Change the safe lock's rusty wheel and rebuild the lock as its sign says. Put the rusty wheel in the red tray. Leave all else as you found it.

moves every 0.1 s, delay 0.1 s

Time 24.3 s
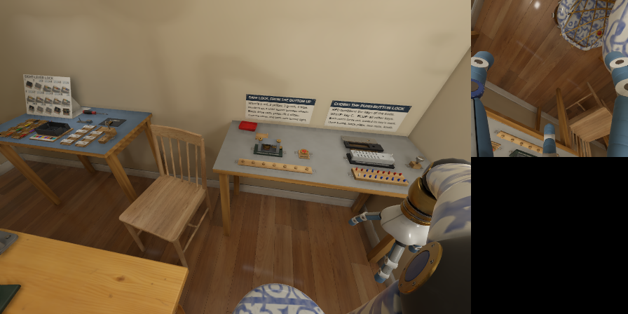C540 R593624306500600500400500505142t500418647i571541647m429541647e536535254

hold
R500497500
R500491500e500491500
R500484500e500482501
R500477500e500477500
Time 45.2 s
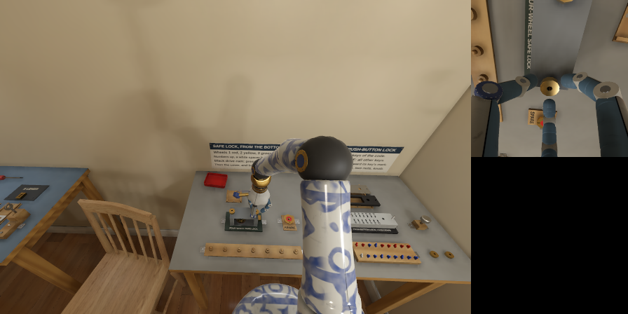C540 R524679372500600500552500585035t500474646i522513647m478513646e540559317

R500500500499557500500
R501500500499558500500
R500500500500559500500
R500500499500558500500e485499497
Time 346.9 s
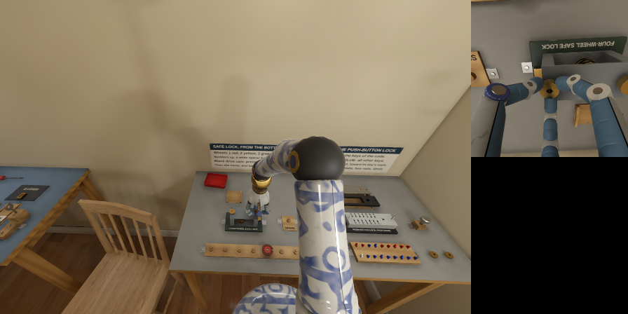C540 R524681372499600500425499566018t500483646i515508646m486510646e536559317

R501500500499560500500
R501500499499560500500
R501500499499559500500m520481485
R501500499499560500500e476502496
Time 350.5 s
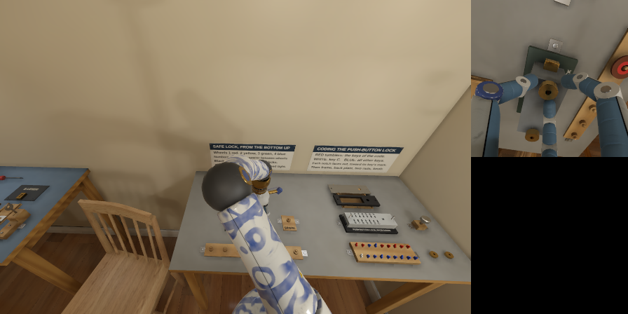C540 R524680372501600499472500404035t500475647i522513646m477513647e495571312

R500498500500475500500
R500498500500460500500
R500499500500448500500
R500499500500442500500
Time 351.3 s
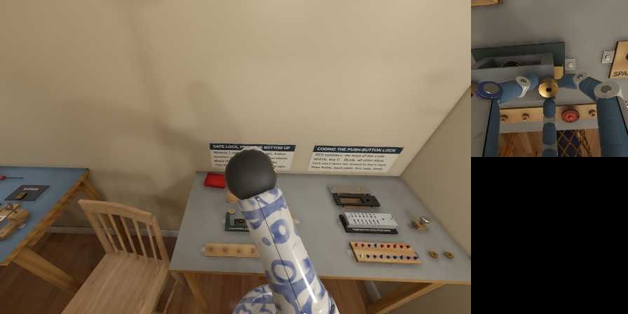C540 R524680372501600501586500449035t500474647i522513646m477513646e506564313

R500499500500441500500e516494502
R500499500500442500500
R500499499500441500500
R501500499500441500500
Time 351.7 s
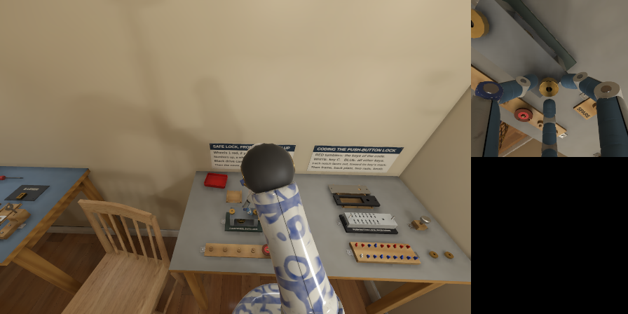C540 R524680372501600501595499533035t500474647i522513646m477513646e514561314

R501500500500442501500
R500499500500441501500
R500499500501442500500
R500500500501441500500
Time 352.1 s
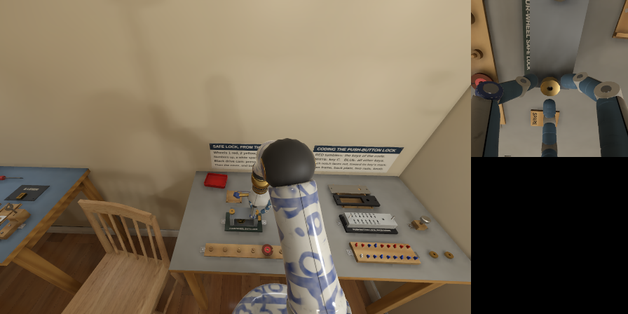C540 R524680372499600501536500593035t500474647i522513646m477513646e522559315

R500500500500441500500
R501500500500441500500
R500499500500442500500
R500499500500441500500
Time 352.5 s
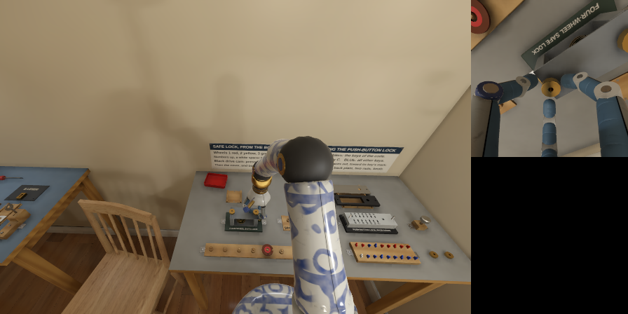C540 R524680372499600500452499588035t500474647i522513646m477513646e531559316

R500500500500442500500
R500500500500441500500
R500500500500442500500
R500500500501442500500
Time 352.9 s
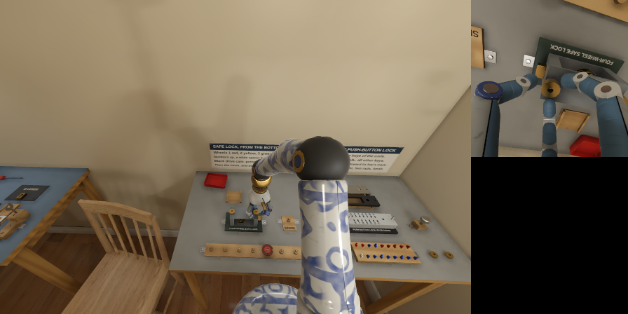C540 R524680372500600499402500519035t500474647i522513646m477513646e539560317

R500499500501442500500
R500499500500441500500
R501500500500441500500
R501500500500441500500
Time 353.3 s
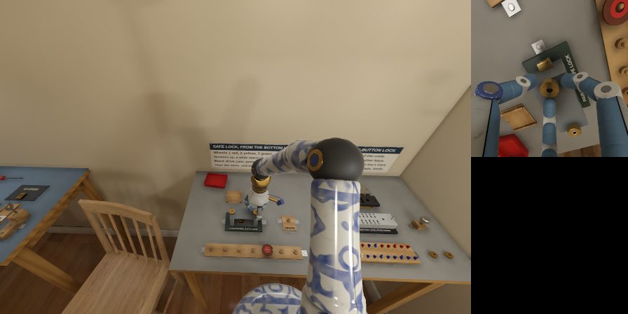C540 R524680372501600499422500438035t500474647i522513646m477513646e546561318

R500499499501444500500
R500500499501454500500
R500501500500466500500
R500501500500482500500
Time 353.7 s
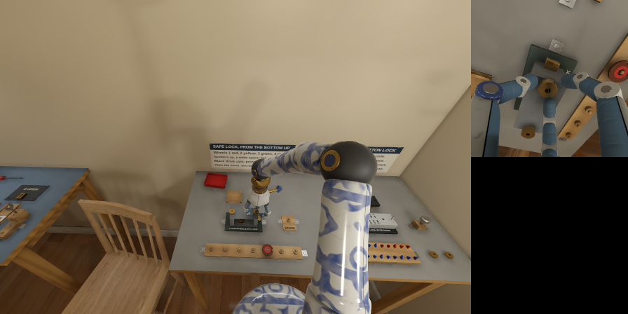C540 R524680372501600500485500401035t500474647i522513646m477513646e553564319

hold
R500500500500499500500
hold
hold
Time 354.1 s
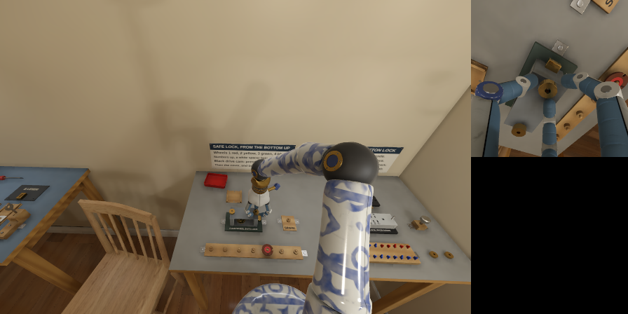C540 R524680372501600500495500400035t500474647i522513646m477513646e555565319

R499501500
R498502500
hold
hold
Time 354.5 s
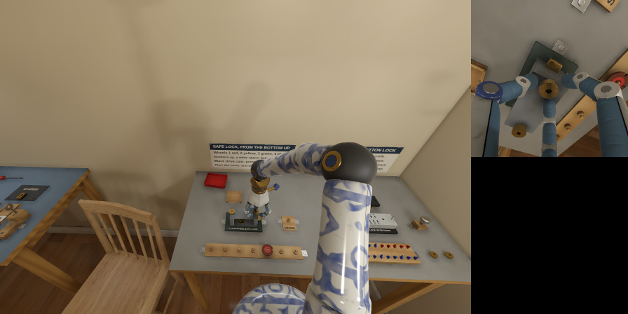C540 R524681372501600499495499400035t500474647i522513646m477513646e555565320

hold
Rt500505500i496498500m504498500
hold
Rt500505500m504498500
Rt500505500i496498500m504498500
Rt500505500m504498500
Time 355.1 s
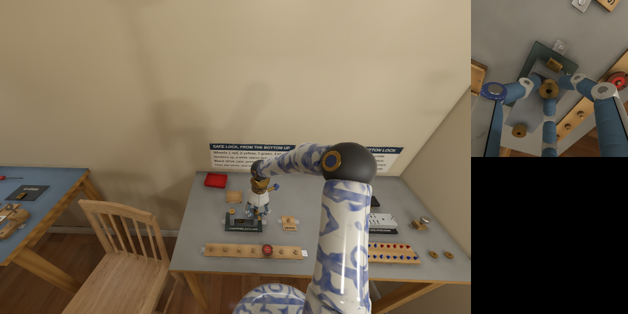C540 R524681372501600499495500400028t500479647i519511646m480511647e555565320

Rt500500499i496498500m504498500
Rt500500499i496498500m502499500
Rt500503499i499499500
Rt500511496i491495495m510494495
Rt500517493i484491490m517490490
R500500500500506500500m518490490
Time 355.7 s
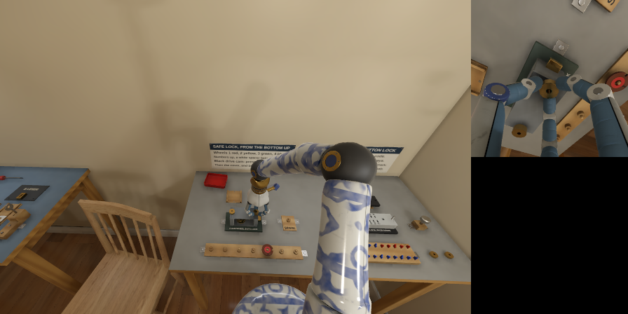C540 R524681372501600499495500400021t500481647i516509647m484509647e555565320

R500499499500518500500m517490490
R499499499500532500500
R499500499500545500500m516489490
R500499499500553500500t500516492i482492490m518487489
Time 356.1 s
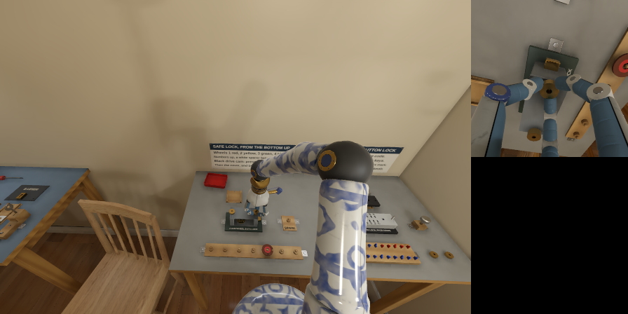C540 R524681372501600499462500407019t500483647i516507646m485510646e552564319

R500499500500557500500t500518491i479491488m520486487
R500500500499557500500t500520490i477490486m522484485
R500499500499557500500
R499499500500557500500t500519490
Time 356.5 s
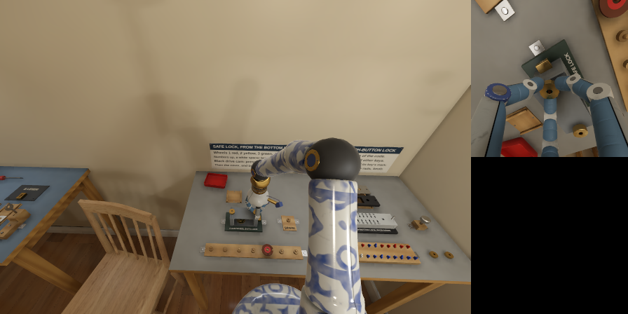C540 R524681372500600499406500465018t500483646i515508646m485510646e545562319

R499500500500557500500
R499500500500557500500
R500499500499557500500e480497497
R500499500499556501500
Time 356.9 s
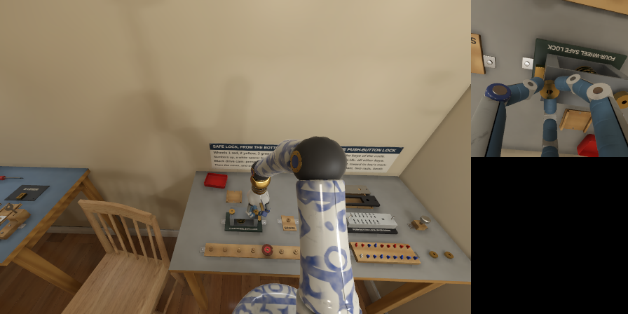C540 R524681372500600499412500547018t500484646i515508646m485510646e538560317

R500500500500556500500
R500500500500557500500i476491486m521483485
R500500500500557500500
R500500500499557500500
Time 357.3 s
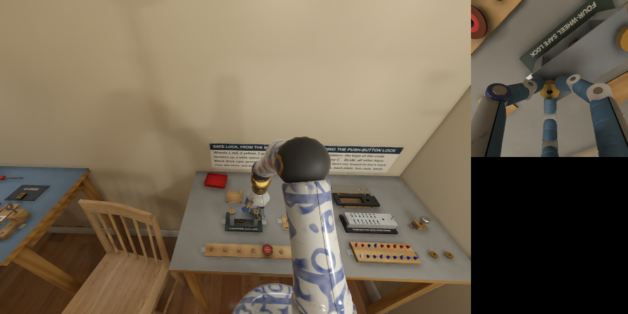C540 R524681372499600500466500594018t500484646i515508646m485510646e530559316

R500500500499557500500
R501500499500557500500
R501500499500556500500
R501500499500557500500
